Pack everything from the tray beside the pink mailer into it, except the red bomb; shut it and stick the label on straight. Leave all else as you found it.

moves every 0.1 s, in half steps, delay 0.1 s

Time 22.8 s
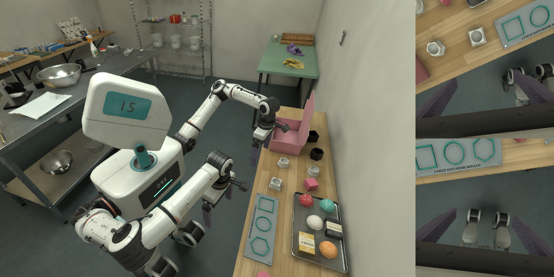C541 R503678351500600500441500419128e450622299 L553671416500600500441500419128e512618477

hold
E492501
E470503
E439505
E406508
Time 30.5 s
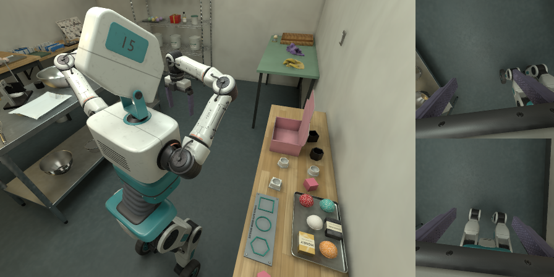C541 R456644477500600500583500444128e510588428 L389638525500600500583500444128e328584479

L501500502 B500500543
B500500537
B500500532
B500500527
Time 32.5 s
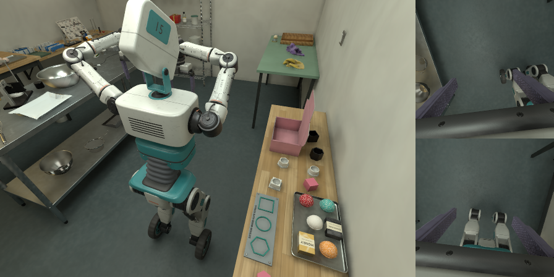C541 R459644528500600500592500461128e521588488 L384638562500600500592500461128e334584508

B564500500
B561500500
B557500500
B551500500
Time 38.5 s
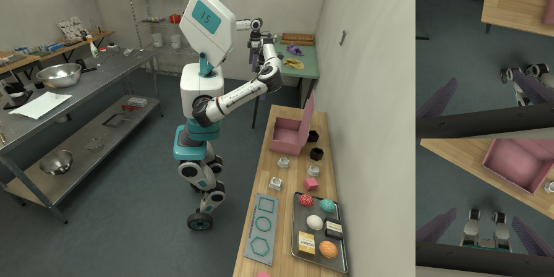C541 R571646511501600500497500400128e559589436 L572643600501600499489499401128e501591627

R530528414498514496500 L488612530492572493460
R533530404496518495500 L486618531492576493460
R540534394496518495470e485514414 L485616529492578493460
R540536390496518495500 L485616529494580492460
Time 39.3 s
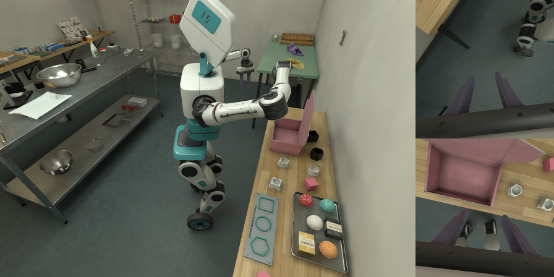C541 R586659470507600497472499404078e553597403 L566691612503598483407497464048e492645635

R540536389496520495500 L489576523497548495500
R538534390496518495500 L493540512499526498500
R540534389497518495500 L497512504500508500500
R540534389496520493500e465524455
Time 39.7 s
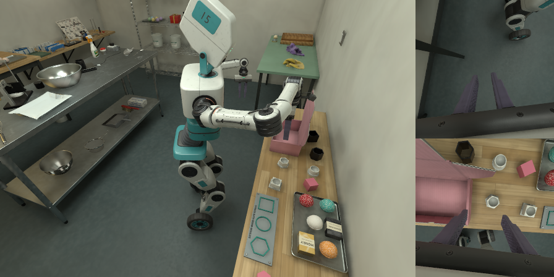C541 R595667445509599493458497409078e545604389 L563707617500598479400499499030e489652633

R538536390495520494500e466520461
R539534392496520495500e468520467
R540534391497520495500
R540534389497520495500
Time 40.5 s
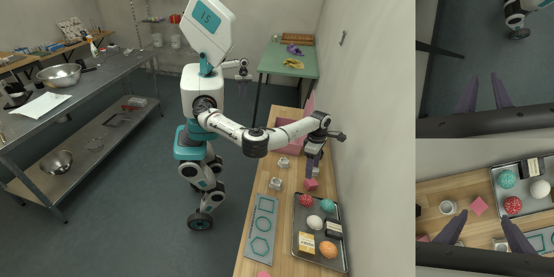C541 R613684393514598485432498427078e534616376 L563707617500598479400500500030e489652633

R530526416497514495500
R527522427497514495500e509506505
R524518439497512495500e510500506
R514510464e506500504
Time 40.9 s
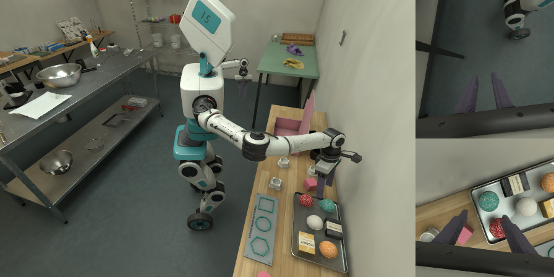C541 R619689376514597483424499434078e535618376 L563707617500598479400500499030e489652633

Re502506499 L500500500
hold
hold
R506526495
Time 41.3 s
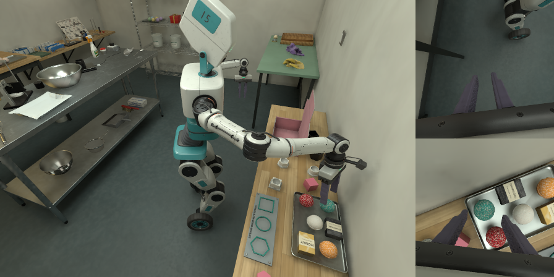C541 R620691372515597481423500436078e536619376 L563707617500598479400500500030e489651633

R511552490
R510562488
R510556488
R507542492
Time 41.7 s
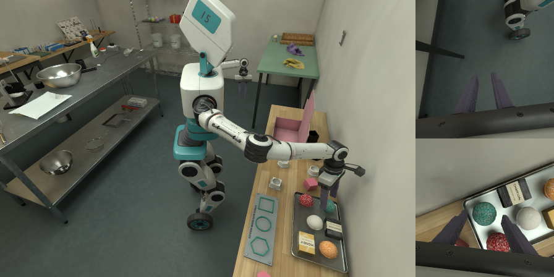C541 R622700370515597481423500436078e538622377 L563707617500598479400500499030e489651633

R505526496
hold
hold
R500500500500500500481
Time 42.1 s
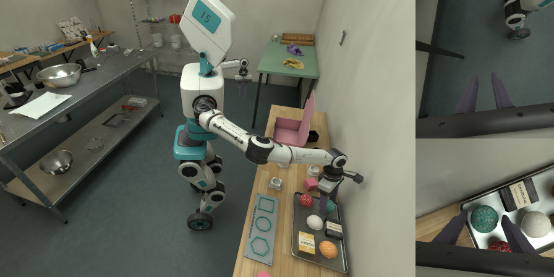C541 R623706369516597481423500436078e539625378 L563707617500598479400500500030e489651633

hold
hold
hold
hold
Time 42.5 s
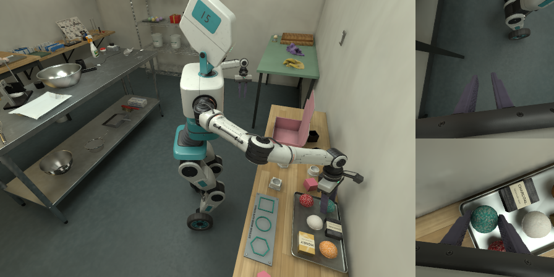C541 R623706369516597481423500436061e539625379 L563707617500598479400500500030e489651633

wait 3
R494466505500500500494
R488432512
R485408523
R479402535e480460490
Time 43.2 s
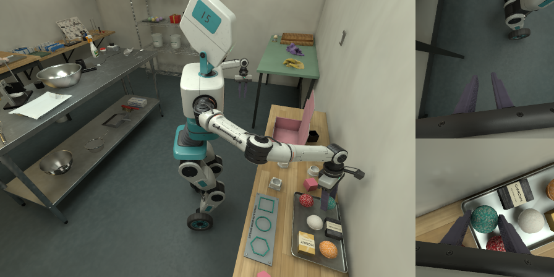C541 R622699370516597481423500436061e537622377 L563707617500598479400500500030e489651633

R474420551501496502500e480464492
R467450569501494502500e483476493
R460478591500492500500
R455494609500490500500
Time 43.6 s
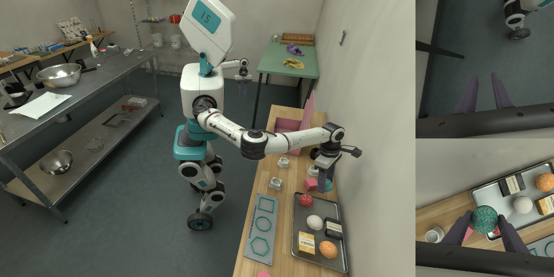C541 R616682381516597482425500434061e533615375 L563707617500598479400500499030e489652633

R453500614501490502500
R455502618501488502500
R460500619501488502500e526484521
R465494619501488502500e534480528
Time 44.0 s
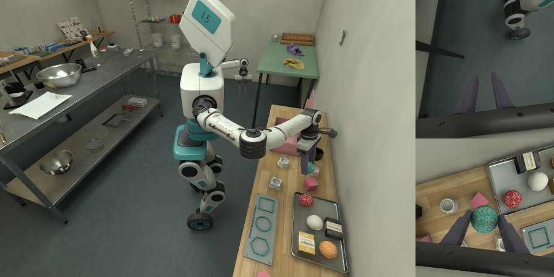C541 R605681409518597482431500428061e534613376 L563707617500598479400500500030e489652633

R477486622503488501500e547480542
R491482622503490501500e555476553
R508482621503488501500e563474570
R525486619501486502500
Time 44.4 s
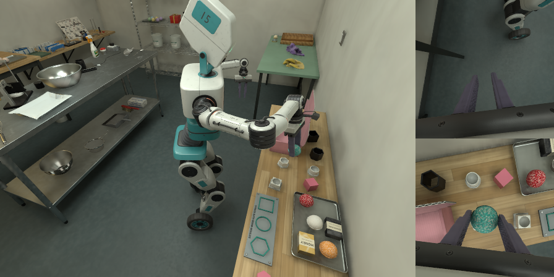C541 R601679432519597484436500423061e542609384 L563707617500598479400500500030e489652633

R538494619500484500500
R548502617502482499500
R552508612502480499500
R556512611501480497500
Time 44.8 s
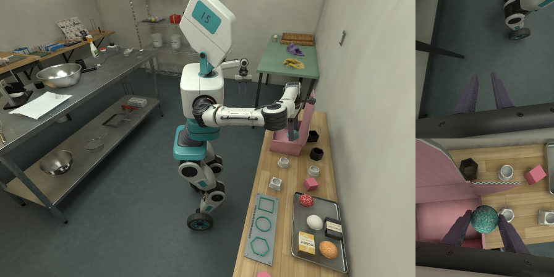C541 R609677459519597486446499416061e557607404 L563707617500598479400500500030e489652633

R560514609501480497500
R560514604501480497500
R550512589501482497500
R539510566501486497500
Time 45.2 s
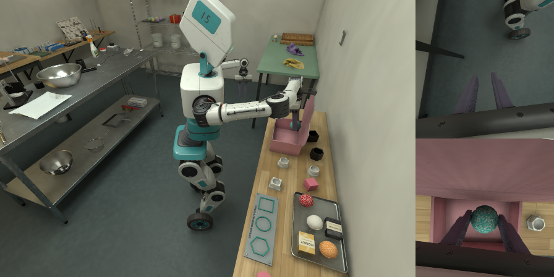C541 R621680483521597489459499409061e566610427 L563707617500598479400500500030e489652633

R523504533
hold
hold
R501500497
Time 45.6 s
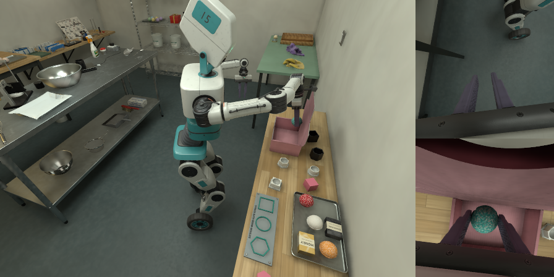C541 R626682492522597491465500406061e567613437 L563707617500598479400500500030e489652633

hold
hold
R500528500500500500490
R502558499
R502578499500498500500
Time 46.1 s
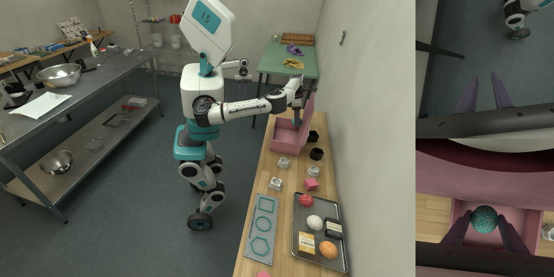C541 R626684492523597491465500406061e567614437 L563707617500598479400500500030e489652633

R501580502
R499570503
R500552500
R500534500
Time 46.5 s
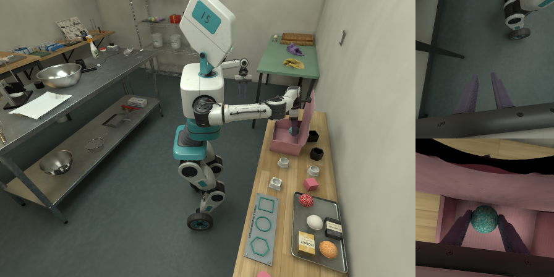C541 R626701492523597491465500406061e568622438 L563707617500598479400500499030e489652633

R500520500502500499512
R502508499
hold
hold
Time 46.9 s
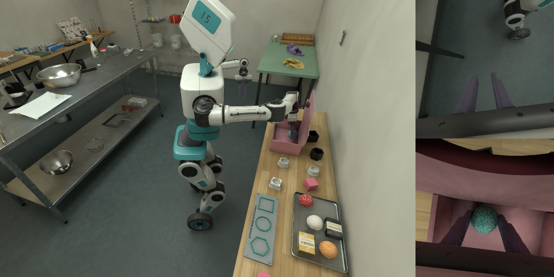C541 R626706492523597492466500406061e568625438 L563707617500598479400500500030e489652633

hold
hold
hold
hold
R500466500
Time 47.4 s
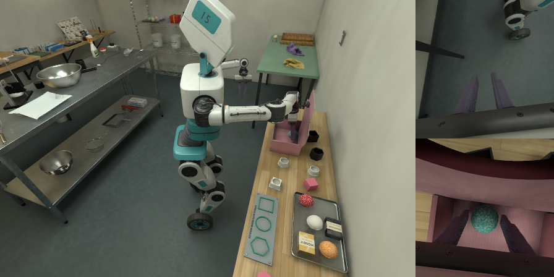C541 R626706492523597492466500406073e568625438 L563707617500598479400500500030e489652633

R499432498
R496416493
R492420484498500501505e493452481
R483442461498502501500e491460460
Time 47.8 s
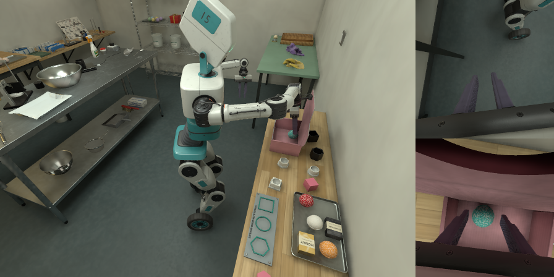C541 R626689490523597492465500406073e568616435 L563707617500598479400500500030e489652633

R474470437e487472433
R465490410501504502500
R458502391501506502500
R456506386500506500500
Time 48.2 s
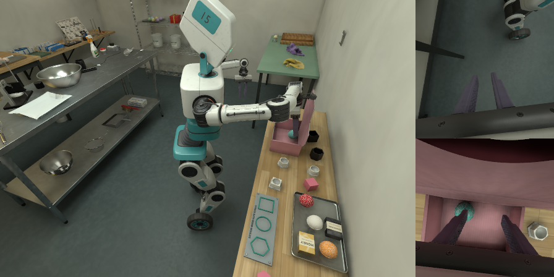C541 R618686472523597491463501407078e563611415 L563707617500598479400500500030e489652633

R455508384498506501500
R456506383499506503500
R461506383499506503500
R465506382499506503500e435506416
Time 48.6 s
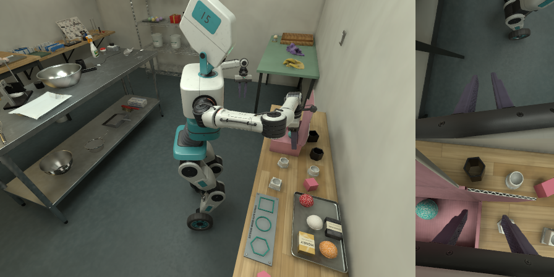C541 R610687449523597491459501409078e554612397 L563707617500598479400500499030e489652633

R471504381498508501500e428506421
R479504379498508501500e426510429
R483504377498508501500
R489502376498510501500
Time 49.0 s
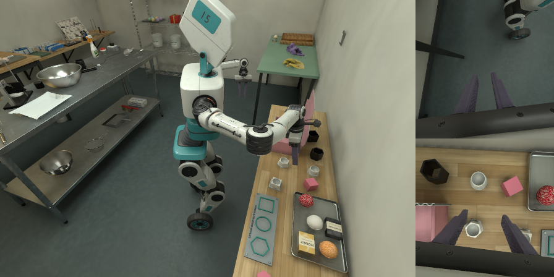C541 R604688423522597489455501411078e538614379 L563707617500598479400500500030e489652633

R496502377500512500500
R499502378500512500500
R500502377498512501500
R500502376498514501500
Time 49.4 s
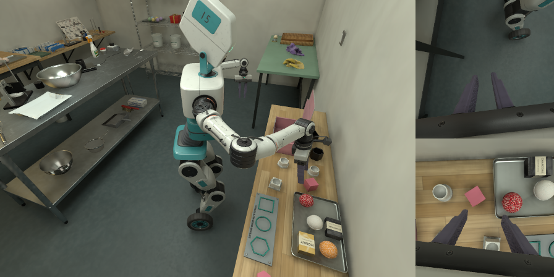C541 R603688395521597488447501415078e523619369 L563707617500598479400500499030e489652633

R500504376498514501500e467504487
R500504376498516501500
R500502377497516499500
R499504378499516498500
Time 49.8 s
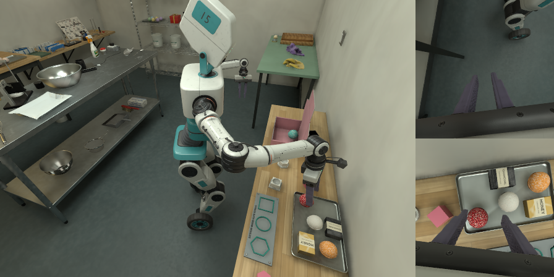C541 R602689364518597485437500422078e515621366 L563707617500598479400500499030e489652633

R498504377499518498500
R496506377498520501500
R498504381498518501500
R498504401497514499500
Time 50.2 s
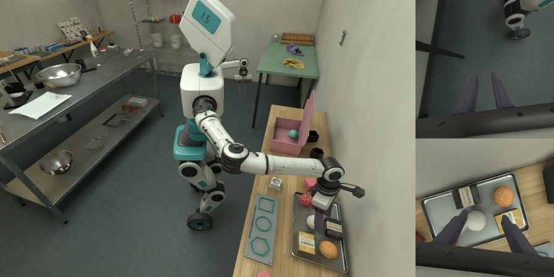C541 R601690337516597483427500432078e518622366 L563707617500598479400500499030e489652633

R500502427497512499500
R501500462
R501500488
hold
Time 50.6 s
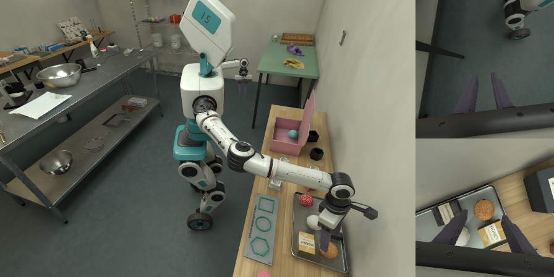C541 R601691327515597482423500436078e521622368 L563707617500598479400500500030e489652633

hold
hold
hold
R505526496
R509552491e524508508
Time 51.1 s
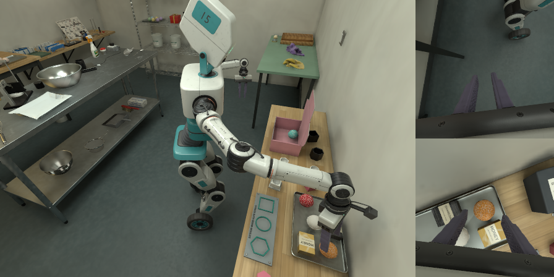C541 R601691327515597481423500436078e521622368 L563707617500598479400500500030e489652633

R512562488
R510556488
R505542491
R505526496
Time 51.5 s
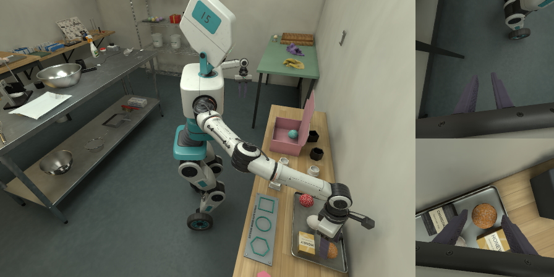C541 R603703324515597482423500436078e527626370 L563707617500598479400500500030e489652633

hold
R502502499
hold
R500500500500500500481
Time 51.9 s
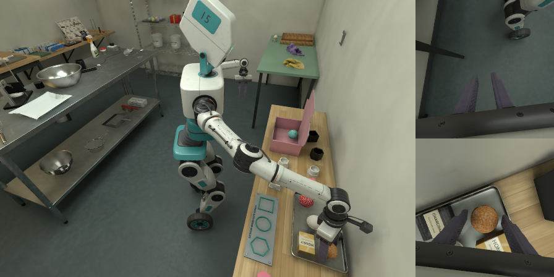C541 R604706324515597481423500436078e528627371 L563707617500598479400500500030e489652633

hold
hold
hold
hold
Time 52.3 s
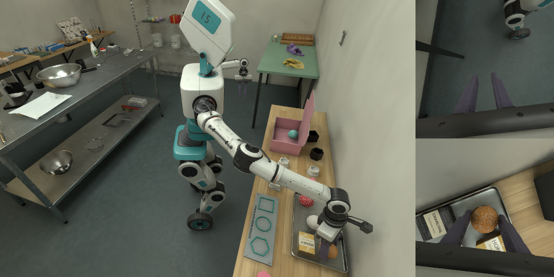C541 R604706324515597481423500436061e528627371 L563707617500598479400500500030e489652633

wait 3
R494466505500500500494
R489430514
R485406525
R485402534
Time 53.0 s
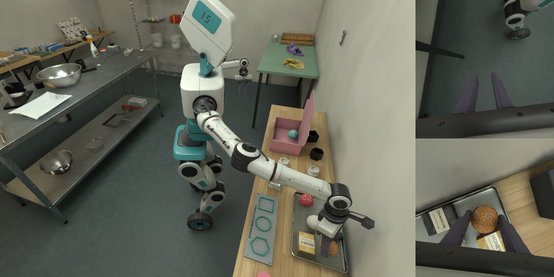C541 R603699325516597481423500436061e524624369 L563707617500598479400500500030e489652633

R489422554500496500500
R494448579501494502500
R498472601501492502500
R502490619501490502500
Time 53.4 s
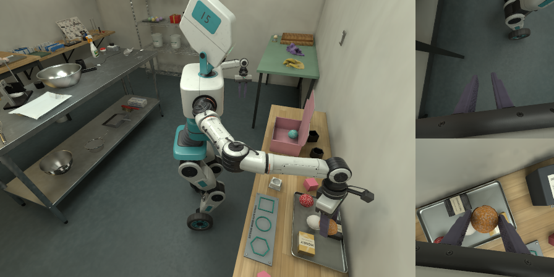C541 R600681340516597481425500434061e515620366 L563707617500598479400500500030e489652633

R504498627503488501500
R504498627503488501500e504490503
R502498628502490499500e514484506
R503500630502490499500
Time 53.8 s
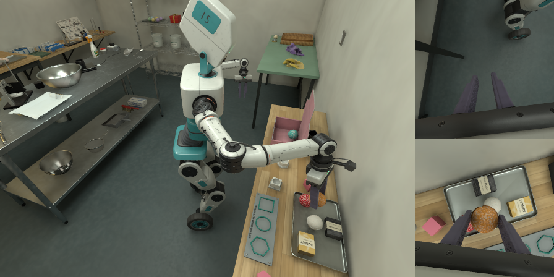C541 R601680367518597483431500428061e516618366 L563707617500598479400500500030e489652633

R500502629503490501500
R500502627501492502500
R500504627501492502500
R500504627503492501500
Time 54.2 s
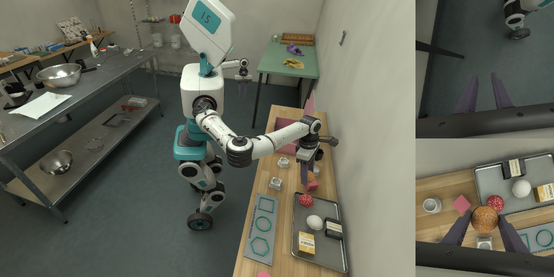C541 R601680396519597483436499423061e525615370 L563707617500598479400500500030e489652633

R499506625503492501500e559476538
R500504624502490499500
R503502625502490499500
R506504626501490502500
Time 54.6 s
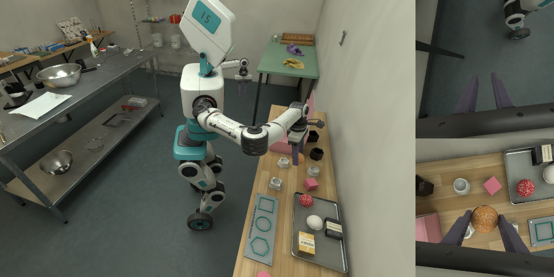C541 R601681420520597485440500420061e535612377 L563707617500598479400500500030e489652633

R512502625500488500500
R514502624502488499500e565484579
R517500625502486499500e559486585
R518500625502486499500e555494591
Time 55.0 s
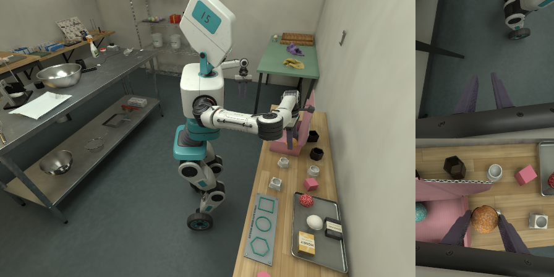C541 R603682448520597487447499415061e551608393 L563707617500598479400500500030e489651633

R520500624502486499500e549498596
R522498623502486499500e542498600
R522498623502486499500
R520500619502486499500
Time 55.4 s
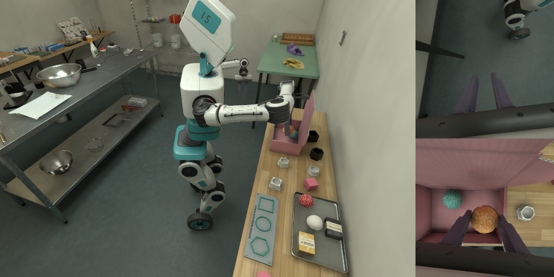C541 R608682479521597489458499409061e564608422 L563707617500598479400500500030e489651633

R518500600501488497500
R514498575501490497500
R508498539
R503498510
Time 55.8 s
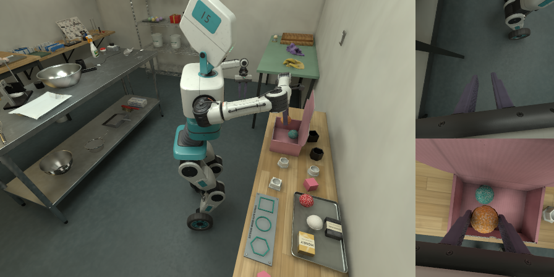C541 R612682500522597491465500406061e566609437 L563707617500598479400500500030e489651633

hold
hold
R500528500500500500490
R500558500
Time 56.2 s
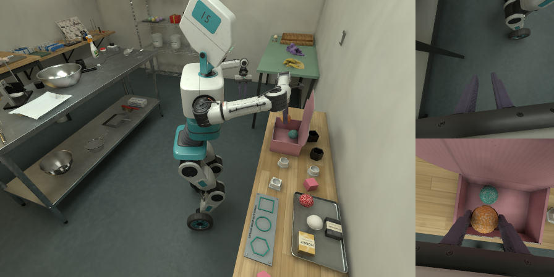C541 R612682500523597492465500406061e566609437 L563707617500598479400500500030e489651633

R500578500
R500580500
R497570499
R500552500
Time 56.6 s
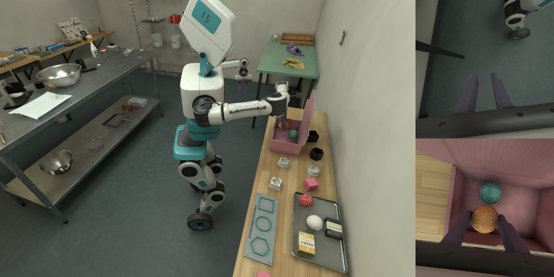C541 R612697500523597492465500406061e568617437 L563707617500598479400500499030e489651633

R500534500
R500520500500500500512
R500510500
R500502500
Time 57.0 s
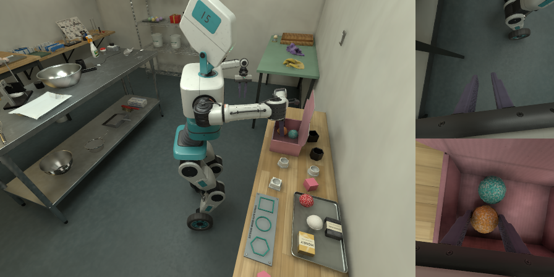C541 R612706500523597492465500406061e568622438 L563707617500598479400500500030e489651633

hold
hold
hold
R500464500
R499428498
